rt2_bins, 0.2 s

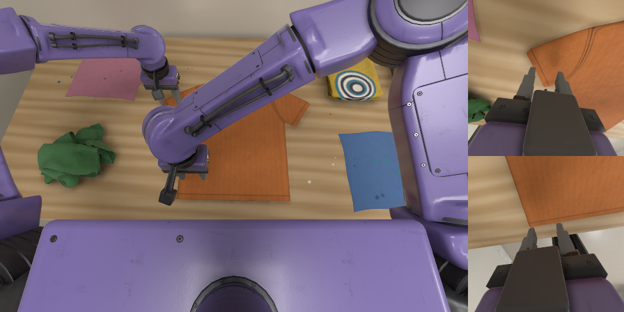R 274 102 124, 0 0 -100, -1 -100 0, 42. L 548 208 55, 0 0 -100, -1 -100 0, 42. Base. Head 0 68. Camera 107 0 653, 37 0 -93, 0 -100 0

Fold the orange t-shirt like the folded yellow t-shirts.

0 124 135 108 128 128 128 140 128 128 125 128 128 128 140 128 128 128 128 128
